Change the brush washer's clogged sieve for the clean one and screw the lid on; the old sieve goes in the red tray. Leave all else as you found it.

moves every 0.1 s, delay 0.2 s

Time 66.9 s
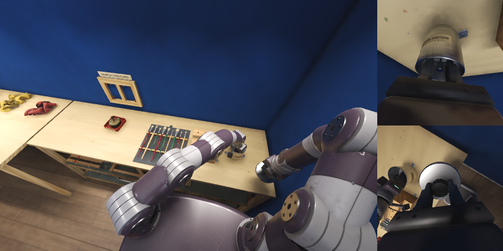C550 R597672316514597521544513411038e573552281 L581705369530592525436500577030e519615317 E512550

L497453498498500502500
L490451496498499502500
L479456492498499503500
L466469486498498503500
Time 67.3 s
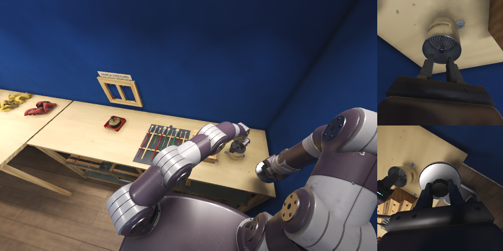C550 R596672316514597521544513411038e573552281 L581689369529593524436501577033e518601317 E512550

R498499501500499500500 L456483482498497502503
R494501512498495500500 L451491480498497502500
R490503526497490501500 L449494480498496503500
R486506538495486502500 L449496480498495503500
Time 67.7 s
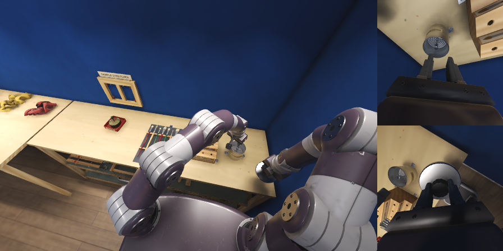C550 R596672316514597521544513411038e573552282 L568676363526594523433500575036e510582313 E512550

R483508545494484502500 L450496480498495502500
R481508549494483502500 L450496479497495502500
R481507549494484503500 L449495479497495503504
R481507549494485503500 L451495480498494503500
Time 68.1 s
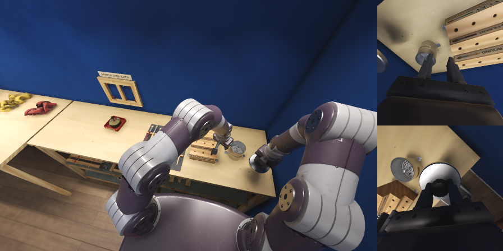C550 R592675331508599515560507420038e572557292 L546674355522595522429500570036e500569309 E512550

R482508549495485502500 L455496481498494502500
R483510547495486502500 L464497485498495502500
R485513541494489502500 L474498489499497502500
R490519528497493501500 L486499494499498501500
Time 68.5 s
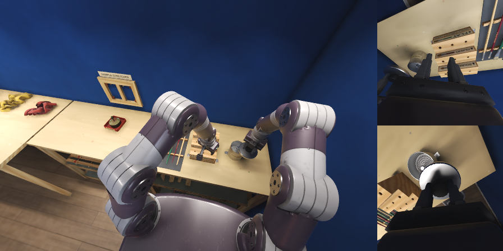C550 R585679353502600505577502436038e569568307 L526672347518596521423501564040e490560305 E512550

R495525515
R498522505501499500500 L499499498
R499516500
R499511499
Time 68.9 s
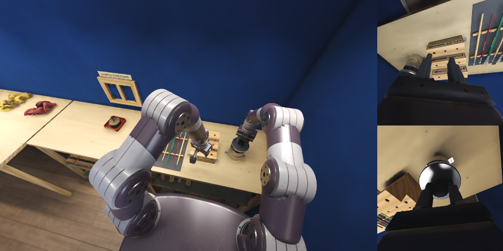C550 R581687366501600499584499446038e567582316 L519672344517597520421501561040e487558303 E512550

R499509499
R500508499
R500507499
hold
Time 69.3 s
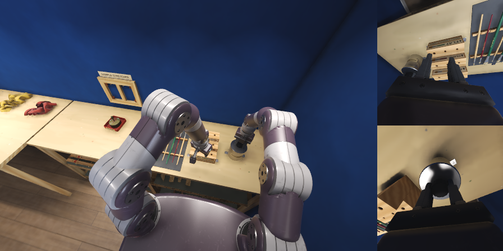C550 R580694366501600500584499446038e568587319 L519672344516597520421500561040e487558303 E512550

R499503498
hold
hold
R499503498500510501500
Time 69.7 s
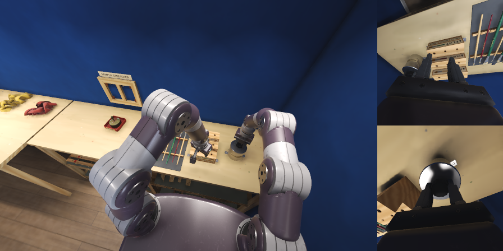C550 R581695367501600500584499446038e568588319 L519672344516597520421500561040e487558303 E512550

R500503498500520501500
R500503498500528501500
R500503498500535501500
R500503498500543501500
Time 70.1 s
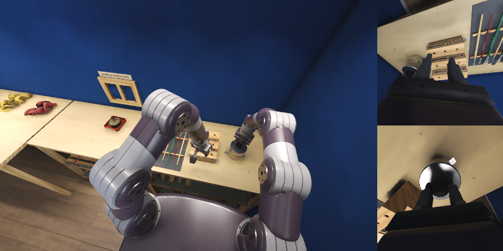C550 R581695367501600500572500430038e568588319 L519672344516597520421500561040e487558303 E512550

R500503498500550501500
R500503498500553501500
R500503497500553500500
R500503497500552500500
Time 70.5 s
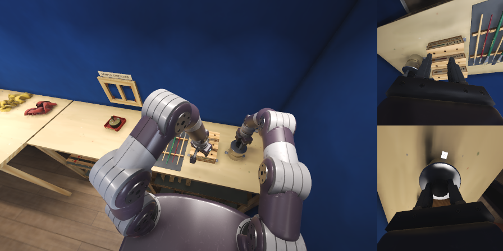C550 R581695367500600500512500401038e568588319 L519672344516597520421501561040e487558303 E512550

R500503497500552500500
R500503497499553500500
R500503496499553500500
R500503496499553501500
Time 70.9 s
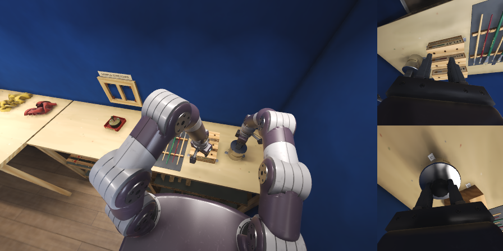C550 R581695367501600500437501422038e568588319 L519672344516597520421501561040e487558303 E512550

R500503496499553501500
R499503496499552501500
R499502496499553501500
R499502496499553501500
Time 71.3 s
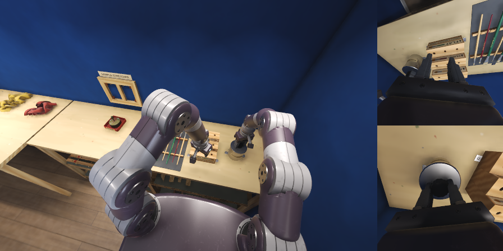C550 R581695367501600501400501491038e568588319 L519672344516597520421501561040e487558303 E512550

R499502496499553501500
R498502496499552501500
R498501496500553501500
R498501496500553501500
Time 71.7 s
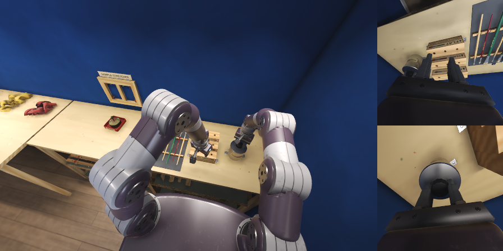C550 R581695367501600500424501565038e568588319 L519672344516597520421500561040e487558303 E512550

R498501496500553501500
R498501497500553501500
R498500497500552501500
R498500497500552501500
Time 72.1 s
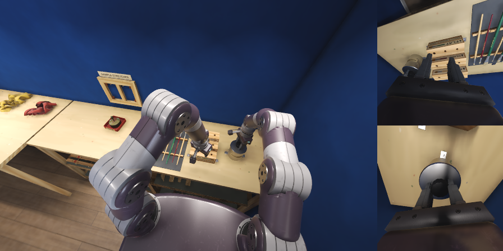C550 R581695367501600500494500600038e567588319 L519672343516597520421500561040e487558303 E512550

R498500497500553501500
R498500497500553501500
R498499498500553500500
R498499498500553500500
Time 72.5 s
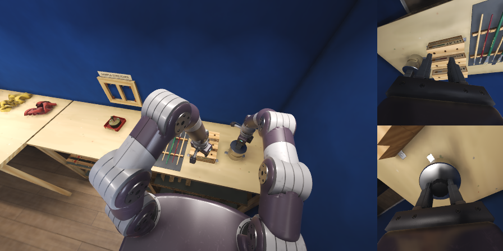C550 R581695367500600500567500574038e568588319 L519672344516597520421500561040e487558303 E512550

R498499498500549500500
R498499498500530500500
R499499498500511500500
hold
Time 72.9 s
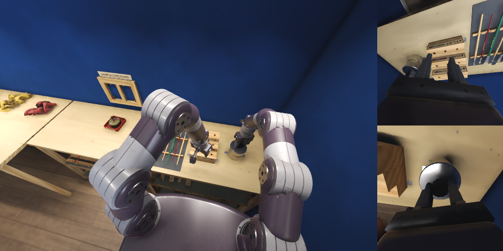C550 R581695366501600500599499511038e568588318 L519672344516597520421500561040e487558303 E512550

hold
R499498498500500501512
R499498498500496501500
R499498499500478500500
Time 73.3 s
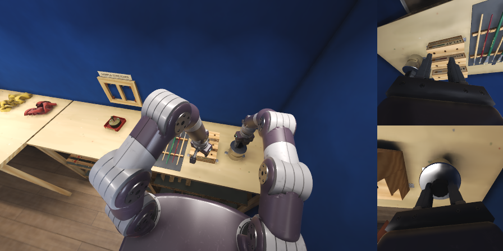C550 R581695366501600500600499507038e568588318 L519672344516597520421500561040e487558303 E512550

R499499499500459500500
R499499499500450500500
R500499499500449500500
R500499500500449500500
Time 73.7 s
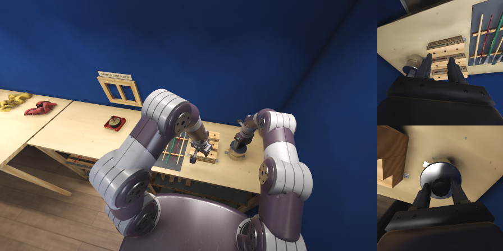C550 R580695366500600500588500547050e568588319 L519672344516597520421500561040e487558303 E512550

R499499499501449500500
R499499499501449500500
R500499499500448500500
R500499499500448500500
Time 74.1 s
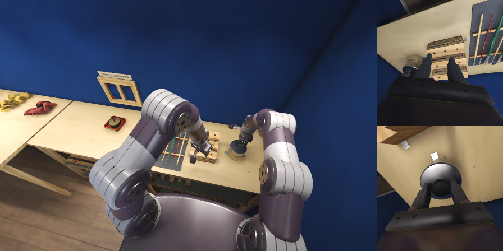C550 R580695366500600500529500596050e568588318 L519672344516597520421500561040e487558303 E512550

R499499500500449500500
R499499500500449500500
R499499499501449500500
R500499499501449500500
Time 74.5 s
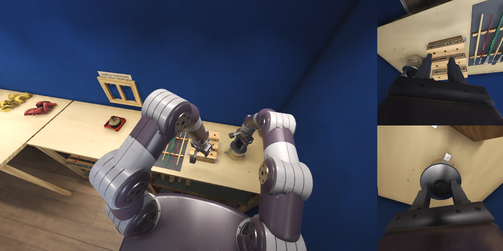C550 R580695367500600500453500588050e568589319 L519672344516597520421500561040e487558303 E512550

R500499499500448500500
R499500499500448500500
R499499499500449500500
R500499499500449500500
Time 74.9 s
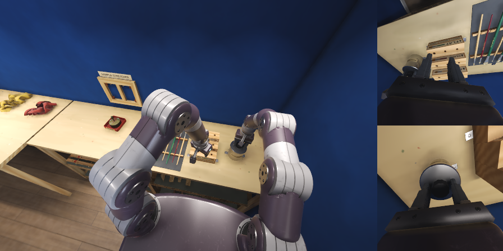C550 R580695367500600500404500528050e568589319 L519672344516597520421500561040e487558303 E512550

R500499500501448500500
R499499499501449500500
R499499499501449499500
R499499499500449499500
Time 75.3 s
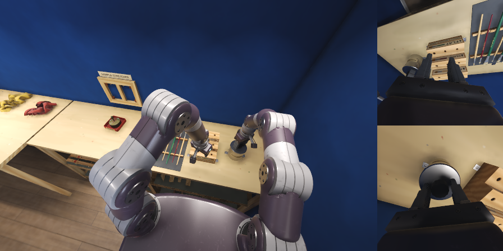C550 R581695367500600500412500452050e568589318 L519672344516597520421500561040e487558303 E512550

R499499499500449500500
R500499500500449500500
R500499499501452500500
R499499499501470500500
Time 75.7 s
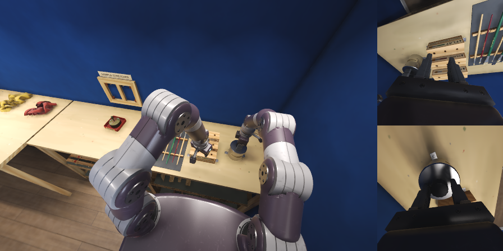C550 R580695367500600500472500404050e568589318 L519672344516597520421500561040e487558303 E512550

R499499499500490500500
hold
R500499499500501500460
R500499499500501500460
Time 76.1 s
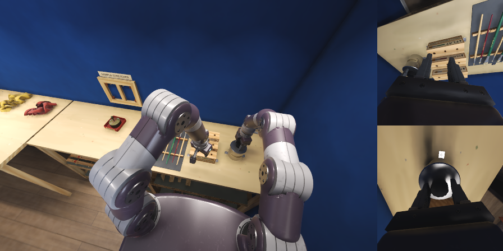C550 R580695367500600500508500400050e568589318 L519672344516597520421500561040e487558303 E512550

R500499498500500500461
hold
R500499498500504500500
R500499498500522500500
R500499498500541500500
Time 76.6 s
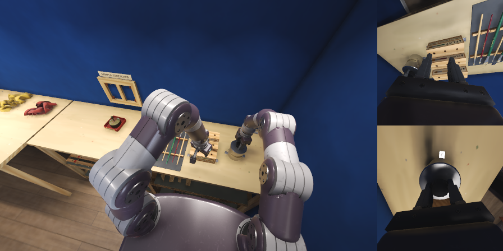C550 R581695367500600500508500400038e568589318 L519672344516597520421500561040e487558303 E512550

R500499498499549500500
R500499498499551500500
R499499498499551500500
R499499498499551500500
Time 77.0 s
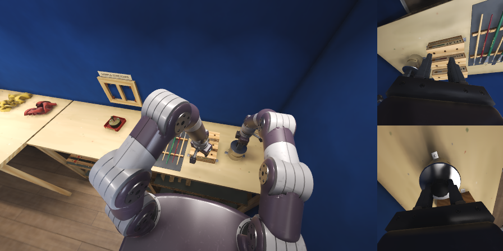C550 R581695367500600500458500409038e568589318 L519672343516597520421501561040e487558303 E512550

R499499497499552500500
R499499497499552501500
R499499497499551501500
R499499497499551501500
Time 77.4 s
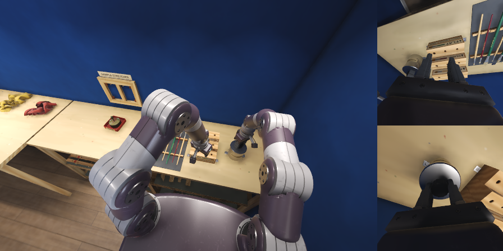C550 R580696367501600501406501465038e568589318 L519672343516597520421500561040e487558303 E512550

R499499497499552501500
R499499497499552501500
R498499497500551501500
R498499497500551501500
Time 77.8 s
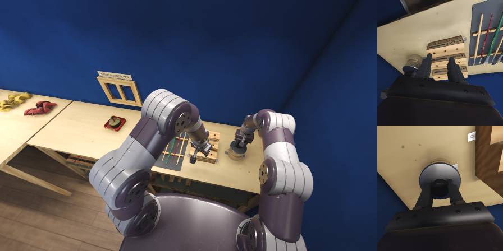C550 R581696367501600500409501541038e568589318 L519672343516597520421500561040e487558303 E512550

R498499498500552501500
R498499498500552501500
R498499498500551501500
R498499498500550501500
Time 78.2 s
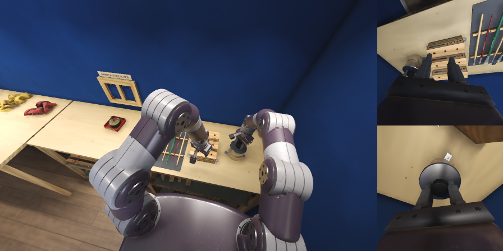C550 R581696367501600500464500593038e567589318 L519672343516597520421500561040e487558303 E512550

R498499498500548501500
R498499498500543501500
R498499498500538500500
R498499498500533500500
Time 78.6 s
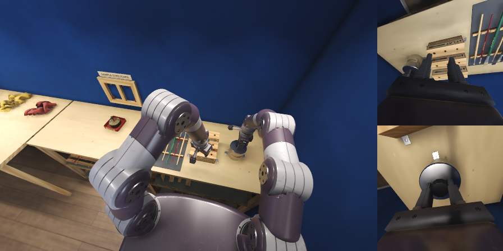C550 R581696367501600500536500593038e568589318 L519672344516597520421500561040e487558303 E512550

R499499498500528500500
R499499498499524500500
R499499498499515501500
hold
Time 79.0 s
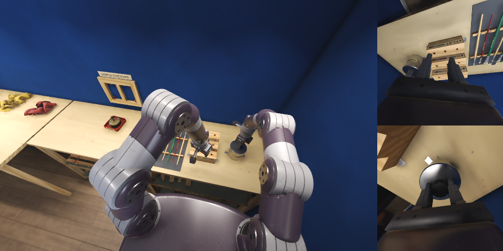C550 R581696367501600500575499566039e568589318 L519672344516597520421500561040e487558303 E512550

R499500498500503500500
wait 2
R499499498500502500518
R499496498500502500520
R499485498500500500500
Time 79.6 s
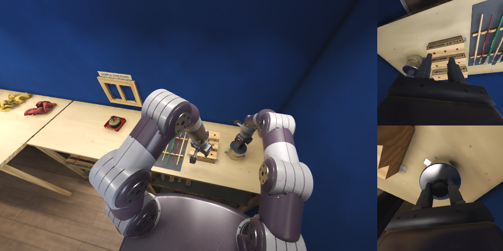C550 R581696367500600500582500557038e568589318 L519672344516597520421500561040e487558303 E512550

R499472498500497500504
R498462493502494499500
R496460485504492499503
R494468475508491497500e494456475 Le500501500
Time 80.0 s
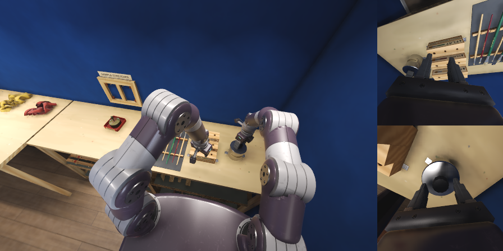C550 R580690366500600500581500559062e567585317 L519672344516597520421500561040e487558303 E512550

R492478467512492496503
R491484462514493495500
R491488461514493495500 L499500499
R492490468511494496500
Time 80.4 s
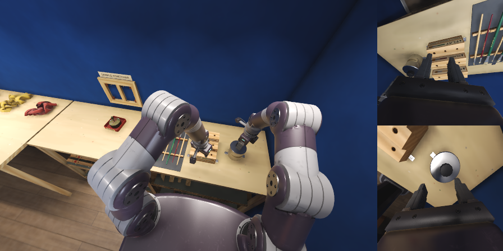C550 R578677357503599513573488568068e565567305 L519672344516597520421501561040e487559303 E512550

R495493477507496497500
R497497488503498498500
hold
hold
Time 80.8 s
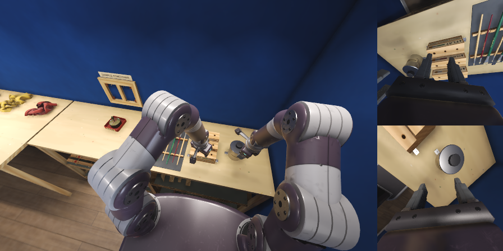C550 R575672344508595531565472570068e562557293 L519672344516597520421500561040e487559304 E512550

R499499499500500500500
hold
hold
hold
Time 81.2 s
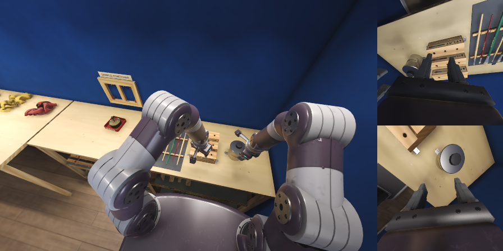C550 R574673343508595532565471571068e561557292 L519673344516597520421500561040e487559303 E512550

hold
R500499499
R501499499
hold
hold
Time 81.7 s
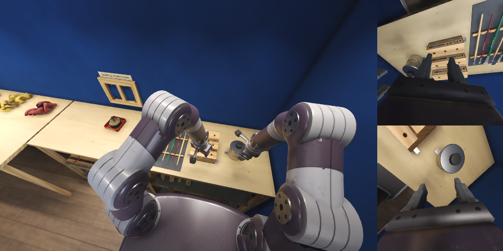C550 R575672342508595532565471571068e561557292 L519673344516597520421500561040e487559303 E512550

hold
hold
hold
hold
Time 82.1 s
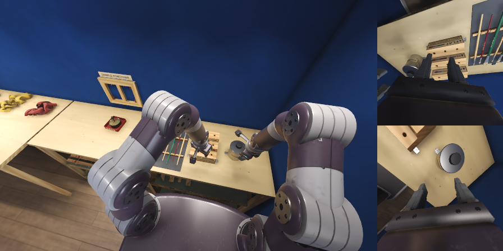C550 R575672343508595532565471571068e562557292 L519673344516597520421500561040e487559303 E512550

hold
hold
hold
hold
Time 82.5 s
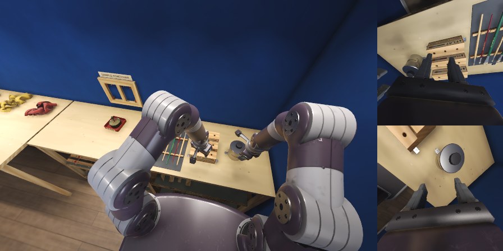C550 R575672343508595532565471571068e562557292 L519673344516597520421500561040e487559303 E512550

done
